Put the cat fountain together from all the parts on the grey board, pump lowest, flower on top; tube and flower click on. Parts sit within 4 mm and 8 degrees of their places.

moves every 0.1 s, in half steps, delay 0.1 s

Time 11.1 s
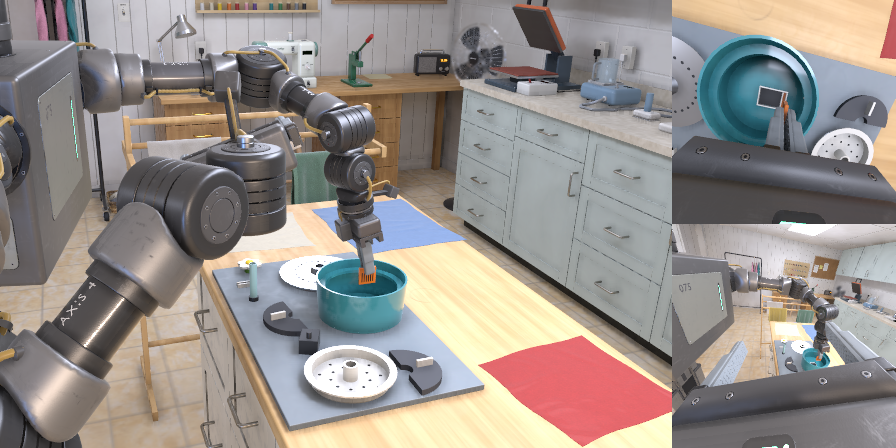C521 R468554453482507598591465519110e437586350 L518649565520598508535500406004e461557598

L503568499
L500554500
L498538499
L499520502
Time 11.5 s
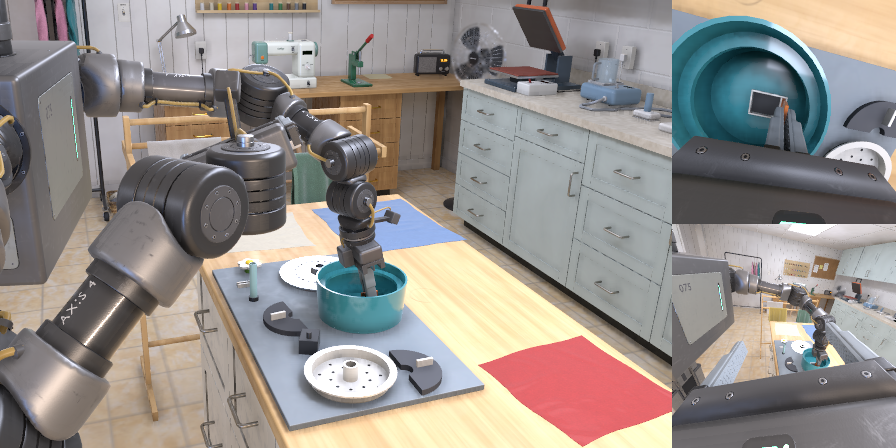C521 R468554453482507598591465520110e437586350 L519661565521597508535500406004e462566594

hold
L500500500
hold
hold
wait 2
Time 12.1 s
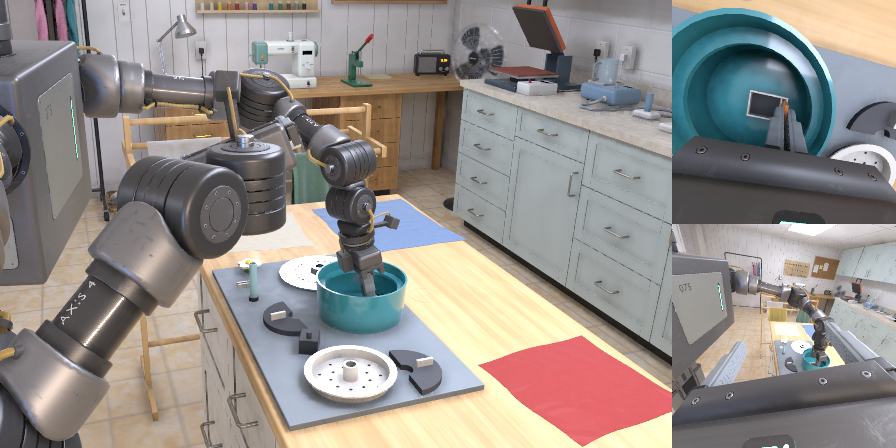C521 R468554453482507598591465520110e437586350 L519663564521597508535500406004e462568594

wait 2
L499502502
L499504502
L499508502
L500510500
L500510500
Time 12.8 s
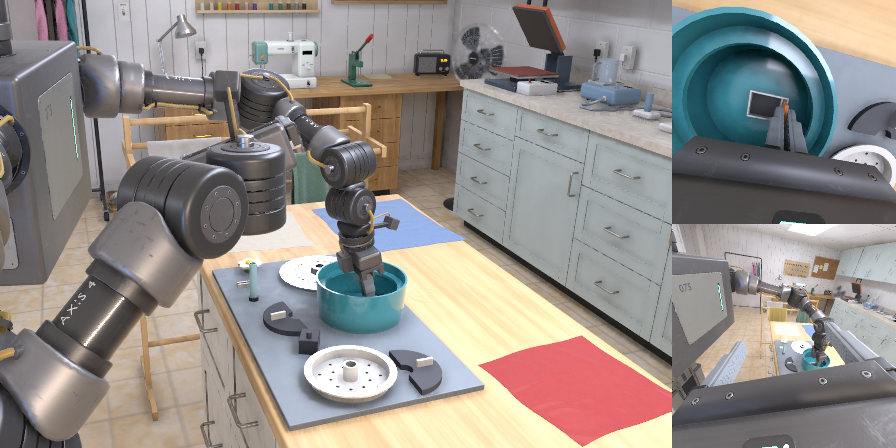C521 R468554453482507598591465520110e437586350 L519664565521597508535500406004e462569594

L500510500
L500510500
L500510500
L499508502
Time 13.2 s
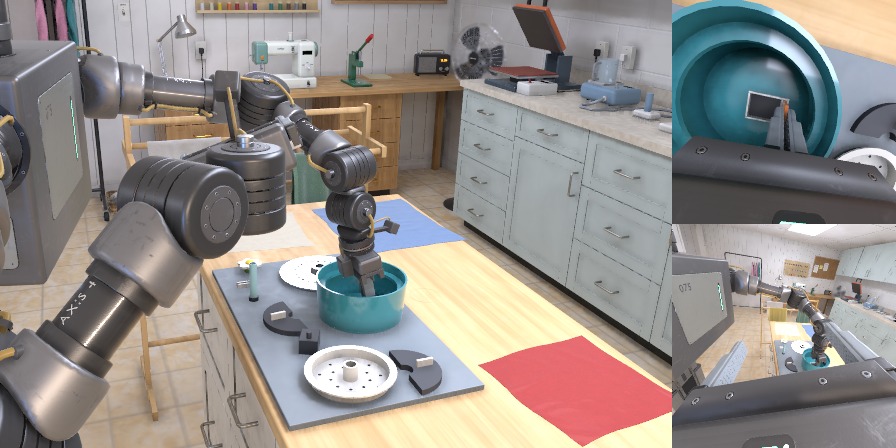C521 R468554453482507598591465520110e437586350 L519666565521597508535500406004e462570593

L499508502
L500506500
hold
hold
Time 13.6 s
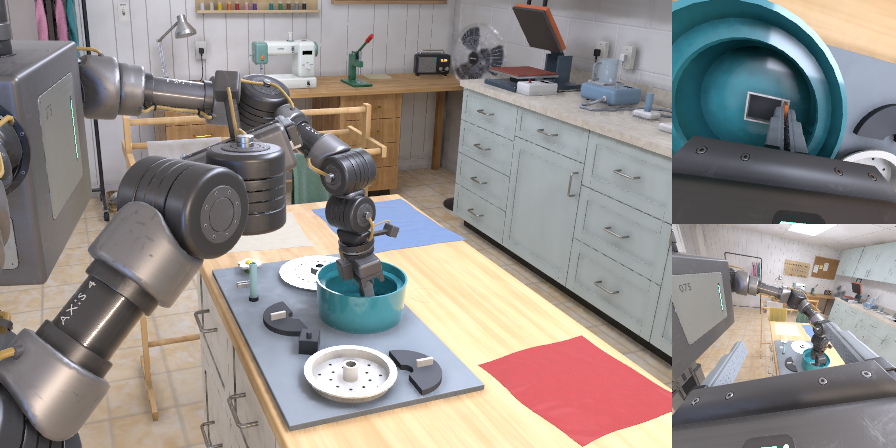C521 R468554453482507598591465520110e437586350 L519668565521597508535500406004e462571593

hold
L500500500500500500512
hold
hold
hold
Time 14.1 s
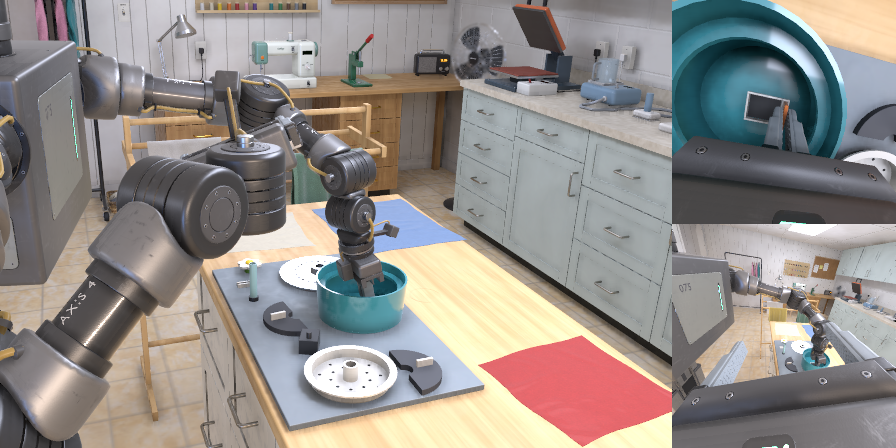C521 R468554453482507598591465520110e437586350 L519668565521597508535500406014e462571593

hold
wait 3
L496484500
L490462497
L486432493
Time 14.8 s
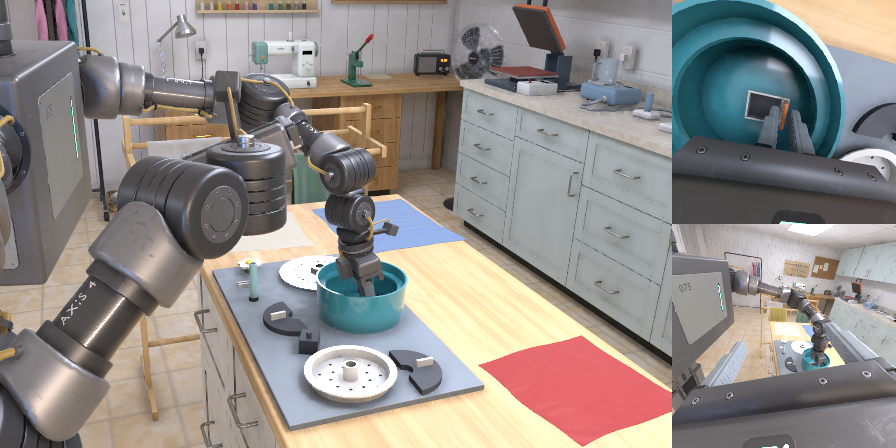C521 R468554453482507598591465520110e437586350 L518666565521597508535500406016e462571593

L478414490500498500540
L473414487499490502540
L468430483498482504540
L468454478497474505540e506462492
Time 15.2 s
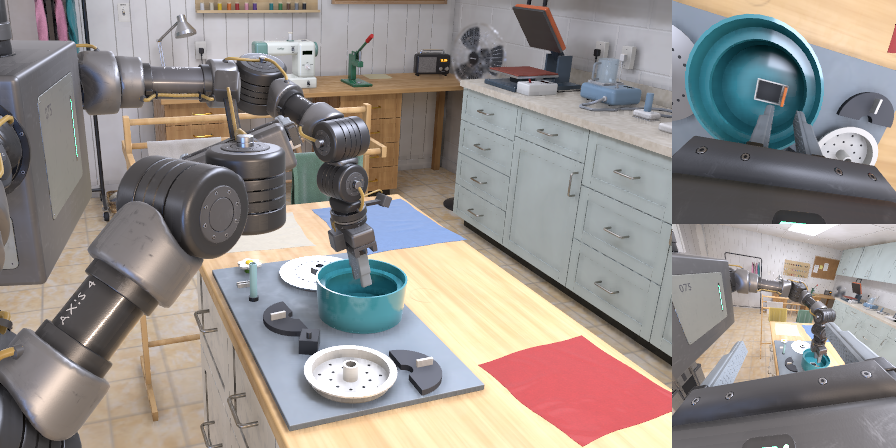C521 R468554453482507598591464520110e437586350 L514651563521597508537500407028e461561598

L467478476497466507527e509466480
Re496498498 L467496471497462507500e512472470
L468504469495462506500e512476466
L469510472494462508500e509482476
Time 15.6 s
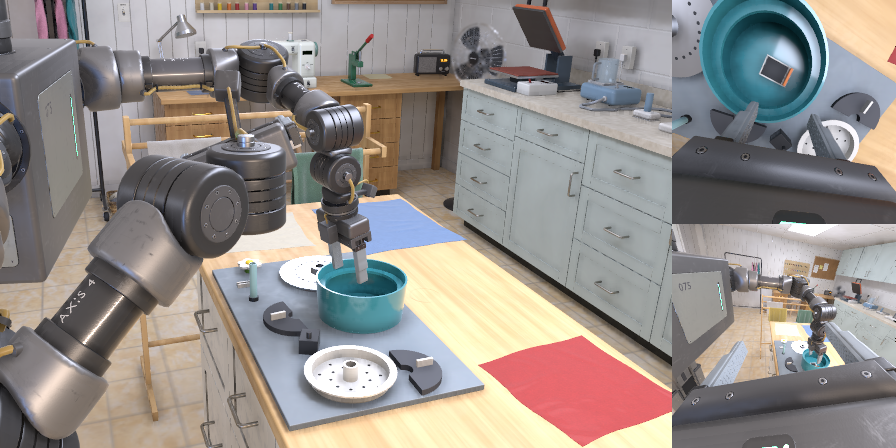C521 R468554453482507598591465519110e436586350 L507646557514598510560500420070e463554594

L471508473494460508500e508498479
L469510472495460506500e507504481
L469512472493462505500e505498485
L470508470493462505500e504496491
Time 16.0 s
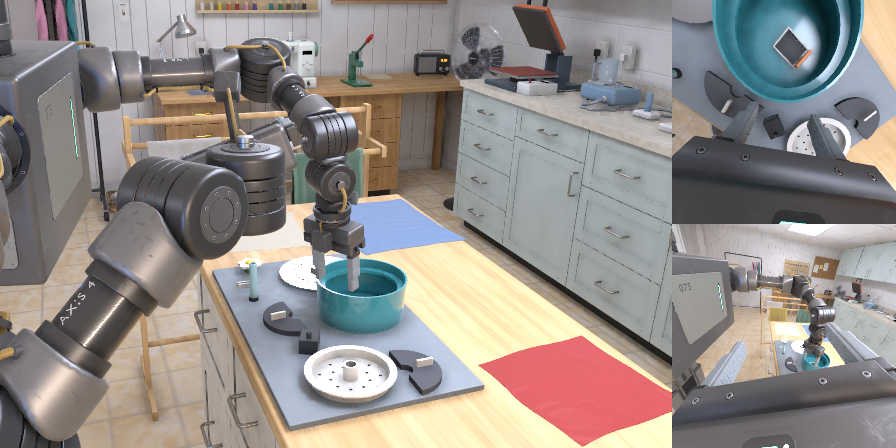C521 R468554453482507598591465520110e437586350 L501648551507599509580500439070e464553590

L470508470494460504500e503504493
L470510470492462503500e502502492
L470508470492462503500e501502498
L472510471492462503500e501508498
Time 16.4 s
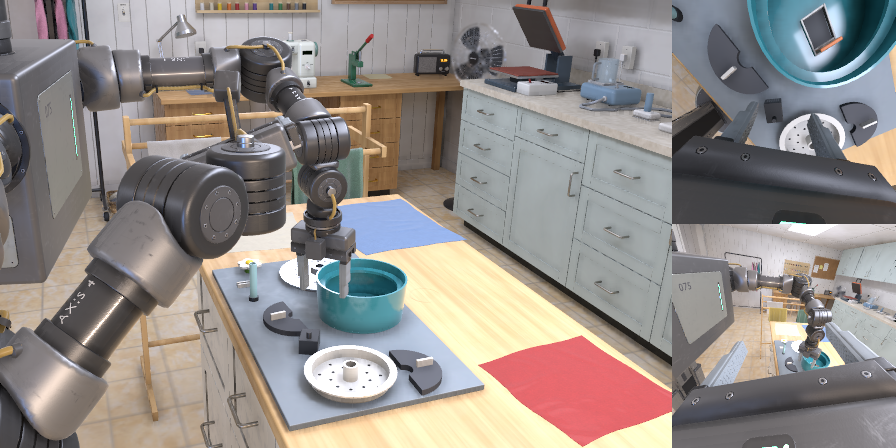C521 R468554453482507598591465520110e436586350 L495649545503600505593499463070e465553588

L474516472492462503500
L478524476493468501500
L482534482495476502500
L489534490497486501500
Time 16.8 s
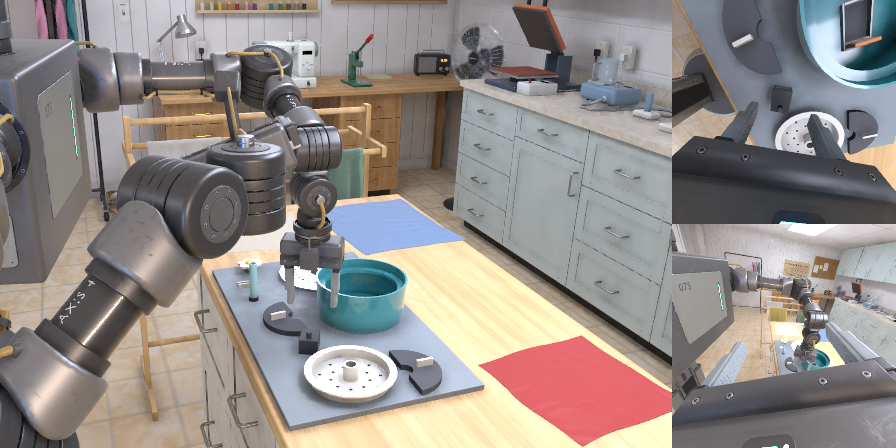C521 R468554453482507598591465520110e436586350 L490653540501600501599500487070e465556588

L497532496
L498520499
hold
L500500500
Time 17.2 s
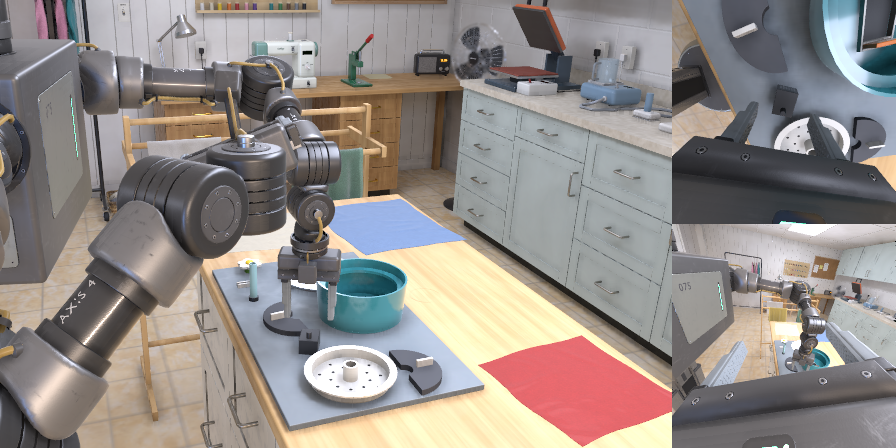C521 R468554453482507598591465520110e436586350 L489659539500600500600500492070e465561587

hold
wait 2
L500510500
L502522501
L502532501
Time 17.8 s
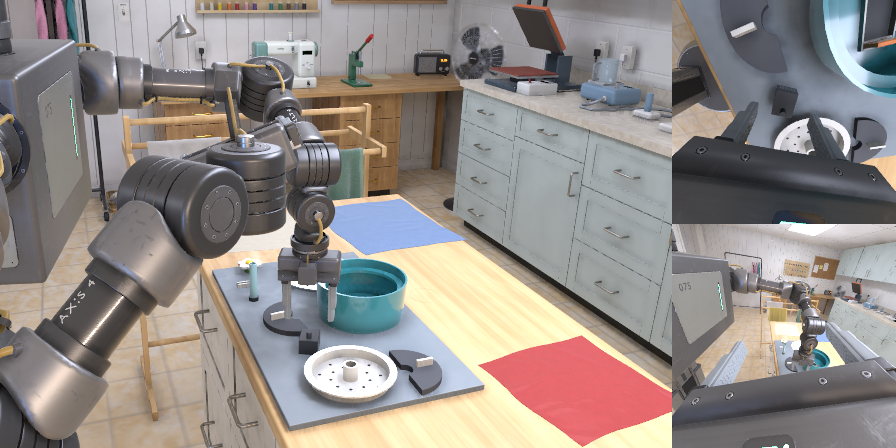C521 R468554453482507598591465520110e436586350 L489660539500600500600500491070e465562587

L502536501
L500538500
L500534500500500500480
L500526500
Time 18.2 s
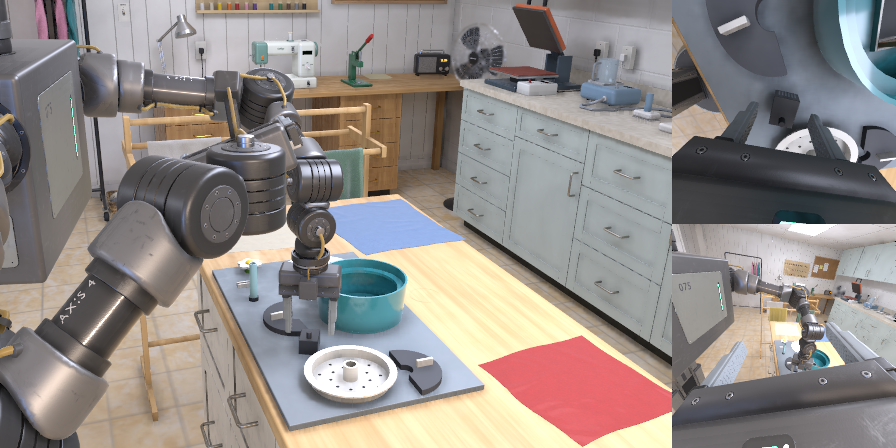C521 R468554453482507598591465520110e436586350 L489667539500600500600500491070e465567586

L498520499
L500512500
hold
hold
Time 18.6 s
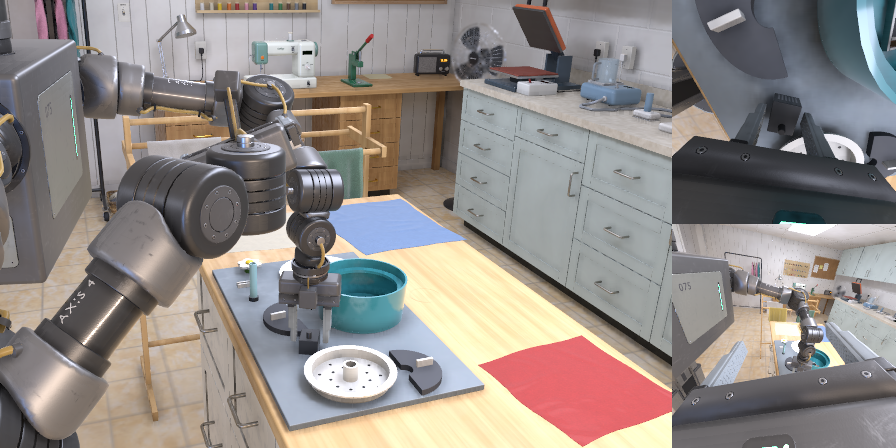C521 R468554453482507598591465520110e436586350 L489671539500600500600500492050e465570585

L498500499500500500480
hold
hold
hold
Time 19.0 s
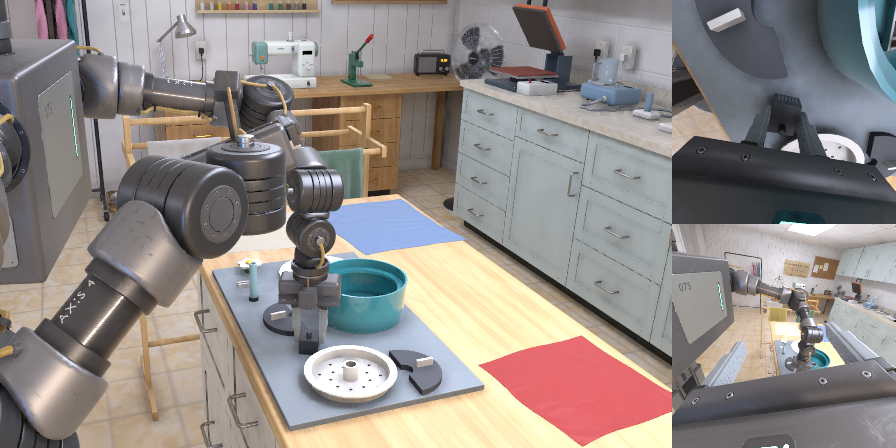C521 R468554453482507598591465520110e436586350 L489671539500600500600500492036e465570585

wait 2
L499482502
L499462502
L502432501e505450509
L502412501500504500500e504436511
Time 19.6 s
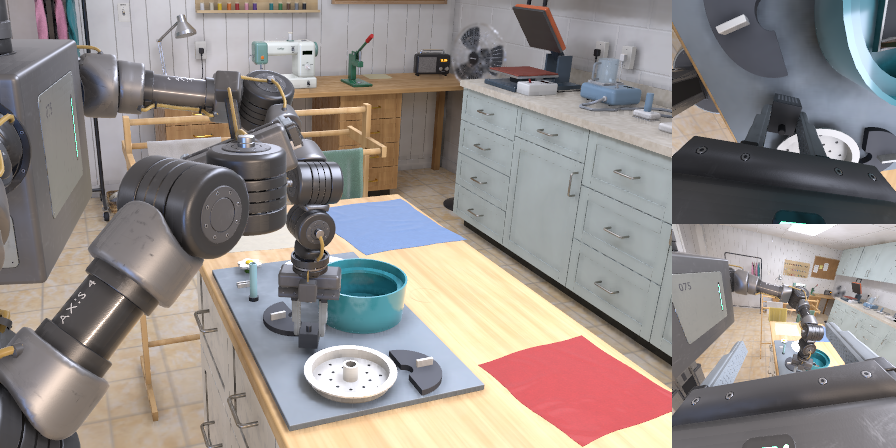C521 R468554453482507598591465520110e436586350 L489666539500600500600500492035e465568586

L504408506500512500500e499430515
L508418511499522502500
L510442516499534502500
L516464519500544500500
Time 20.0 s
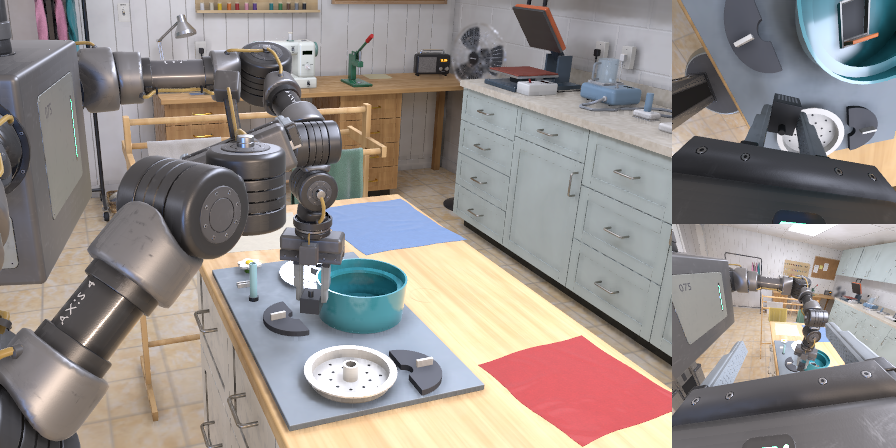C521 R468554453482507598591465520110e437586350 L490649540500600500598500480035e465555589

L518480522500550500500
L520490523500552500500
L518494522500552500500
L516496521501552498500
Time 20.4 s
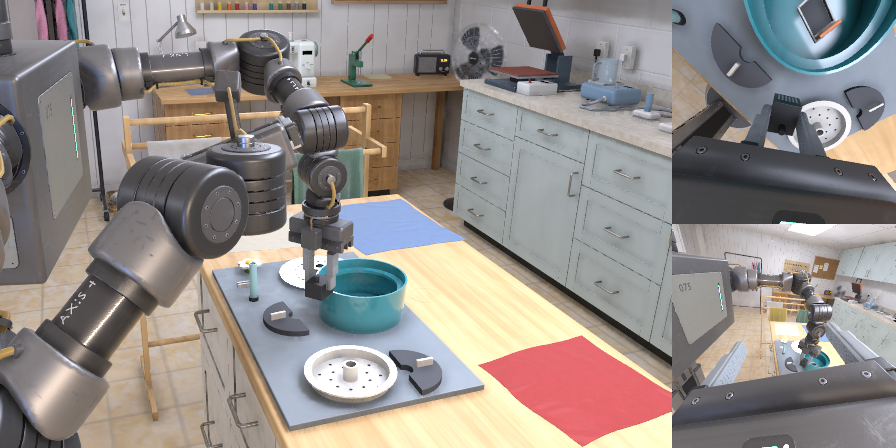C521 R468554453482507598591465520110e437586350 L494645544500600500585500447035e464549591

L518496522501552498500
L518496522500554500500e498480499
L518496522500554500500
L518494522500554500500
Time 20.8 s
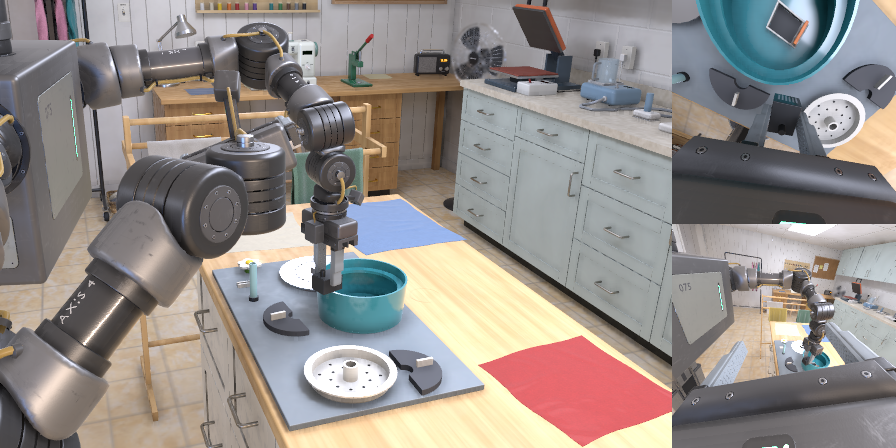C521 R468554453482507598591465520110e437586350 L498644549500600500559500420035e464547591

L516494523500552500500
L516494523498552499500
L517496524500552500500
L518494522500552500500
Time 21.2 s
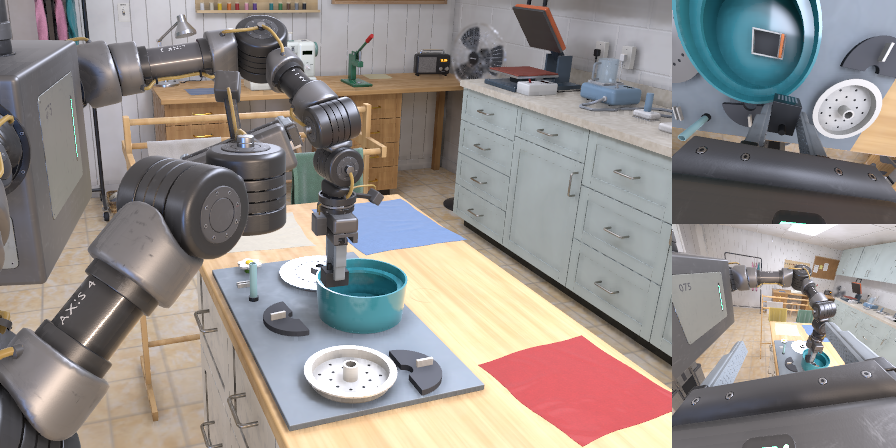C521 R468554453482507598591465520110e437586350 L501643554500600499526499403035e463544592

L517494519500552500500
L518494522501554498500
L518496522501554498500e498498504
L517496524500552500500e497500505
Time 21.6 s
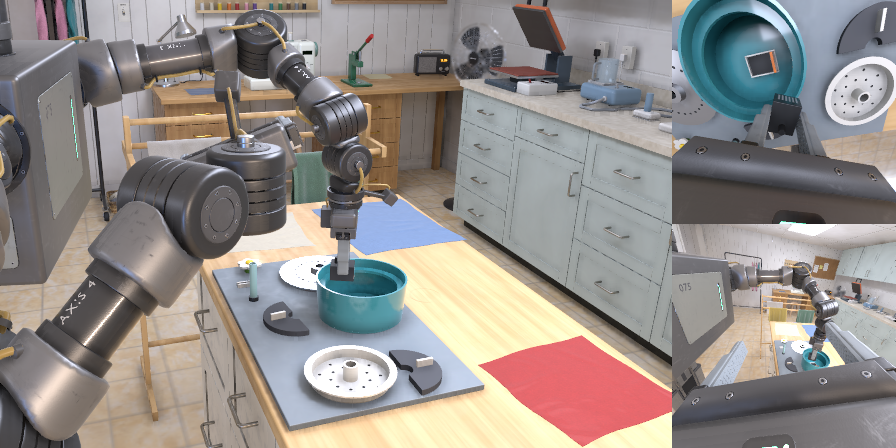C521 R468554453482507598591465520110e437586350 L505642558500600500488500401035e463541591

L517496524500552500500e498508508
L518494522500552500500e499506506
L516494521500554500500e499500502
L516496521500554500500e499502502
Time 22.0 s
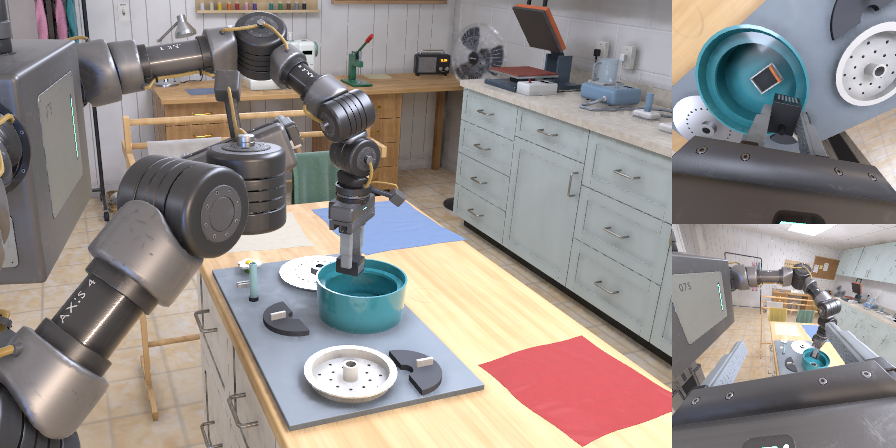C521 R468554453482507598591465520110e436586350 L508641562500600500457500410035e463542592

L518496522500552500500e500504500
L518496522500552500500e500502500
L516500523500552500500e502510501
L516508521500550500500
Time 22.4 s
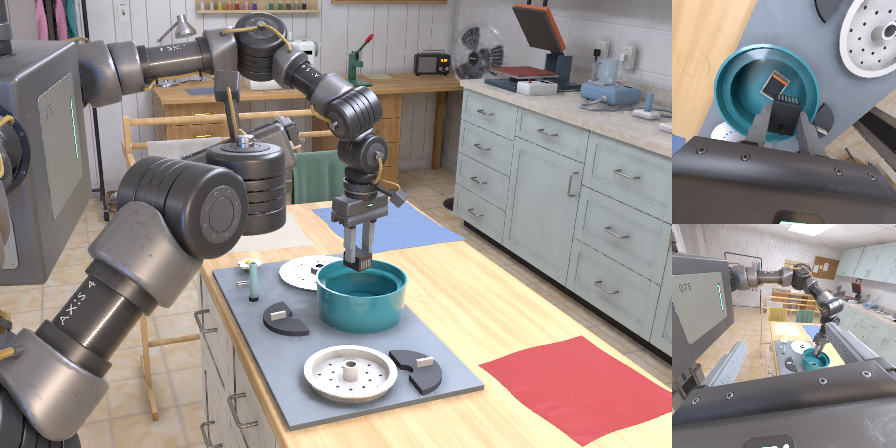C521 R468554453482507598591465520110e437586350 L513641567500600500423500436035e463543592

L514528518500544500500
L511546514501536498500e506536492
L508560511501524498500e505554498
L505566507500514500500e507560495
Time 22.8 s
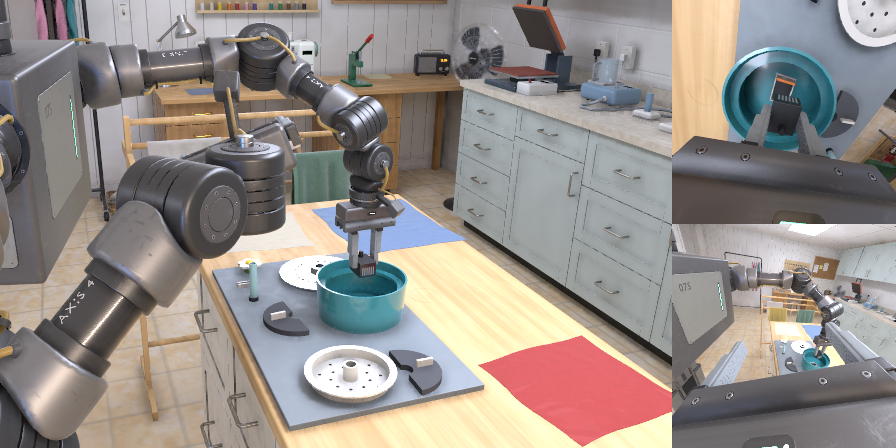C521 R468554453482507598591464520110e436586350 L515648571500600500408500461035e464547591

L503568504e504562491
L500566500
L498554499
L501534498
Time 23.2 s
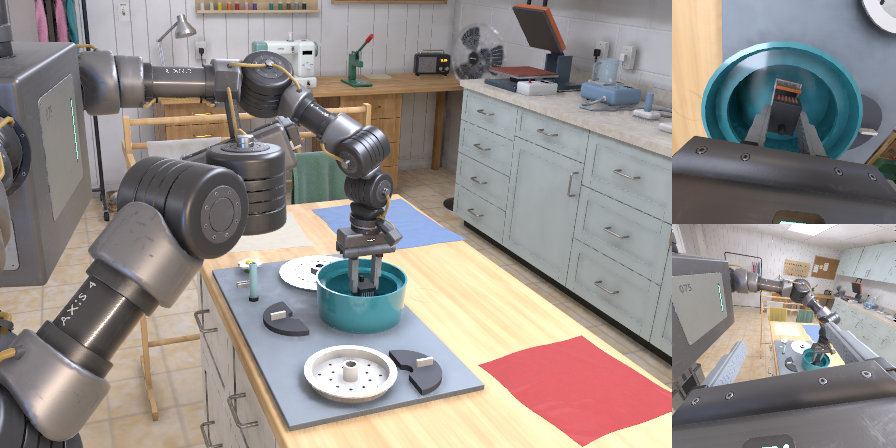C521 R468554453482507598591465520110e437586350 L516660571499600500407499464035e465560589

L498520499
hold
L499500502
hold
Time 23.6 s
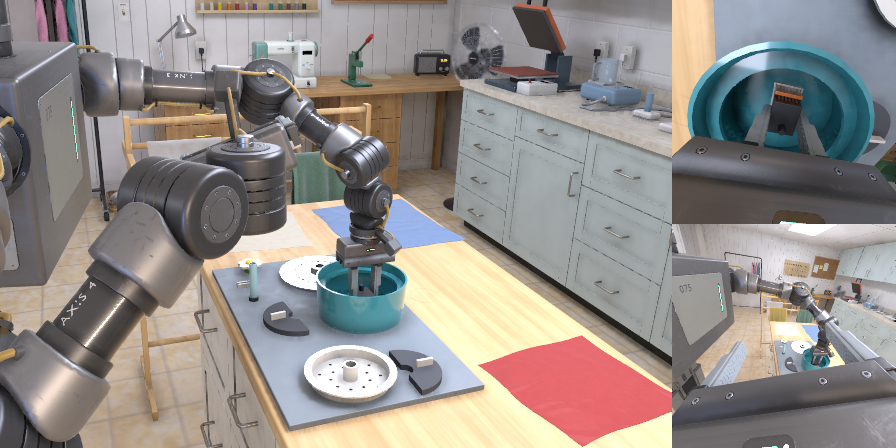C521 R468554453482507598591464520110e437586350 L516665571500600500407499464035e465563588

hold
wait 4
L500500500500502500500
L498504499
L498508499498502499500
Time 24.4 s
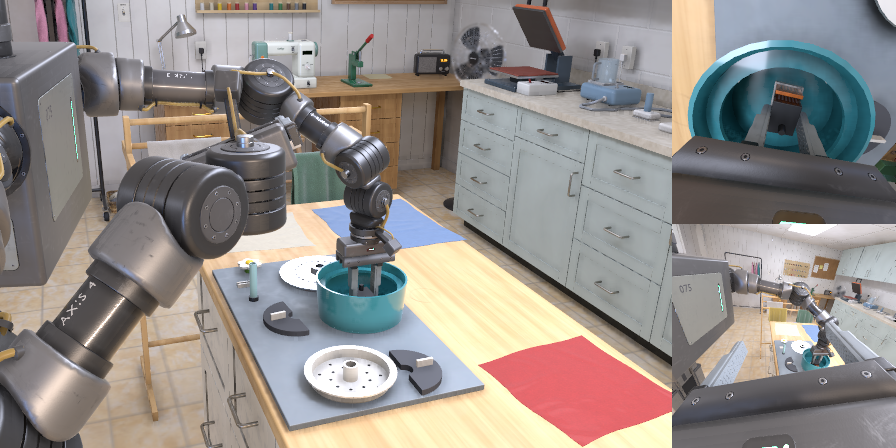C521 R468554453482507598591465520110e437586350 L516665571500600500406499465035e465563588

L498510499
L500510500
L500510500
L500510500
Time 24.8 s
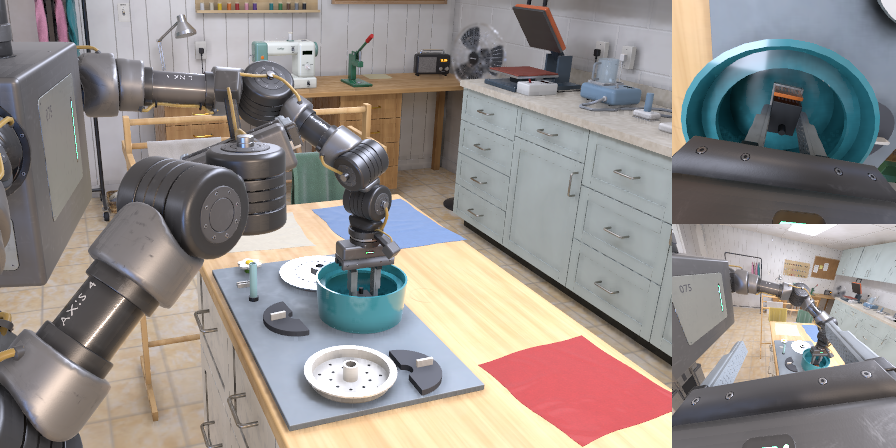C521 R468554453482507598591465520110e437586350 L516667571500600499406499466035e465565588

L500508500
L500508500
L500508500
L498506499
